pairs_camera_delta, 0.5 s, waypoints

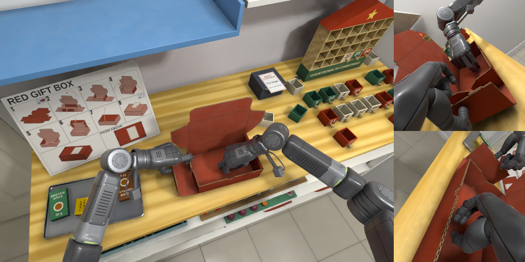R 128 137 851, -5 47 88, -98 16 -14, 18, tips 15 31 123, 23 63 123, 6 67 125, -10 41 64, -22 39 58. L -57 120 776, 33 38 86, -88 45 15, 30, tips 16 -16 107, 16 -78 107, 6 -44 74, -10 -40 66, -22 -39 59. Base. Camera 795, 2 -56 -83

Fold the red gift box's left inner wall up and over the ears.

R: position x=+4 y=+9 z=+12 rotation rx=-0.2 ry=+0.6 rz=-0.5 grip=+5 thumb thumb_x=+0 thumb_y=-4 thumb_z=+1 index index_x=+1 index_y=+4 index_z=+1 middle middle_x=+0 middle_y=+0 middle_z=+0 ring ring_x=+0 ring_y=+0 ring_z=+0 little little_x=+1 little_y=+0 little_z=-1 | L: position x=-1 y=+8 z=+12 rotation rx=-0.1 ry=+0.5 rz=-0.3 grip=-4 thumb thumb_x=+0 thumb_y=+0 thumb_z=+0 index index_x=+0 index_y=+7 index_z=+1 middle middle_x=+0 middle_y=+0 middle_z=+0 ring ring_x=+0 ring_y=-1 ring_z=-1 little little_x=+1 little_y=+0 little_z=-1 | base forward=+0 left=+0 turn_left=+0.0
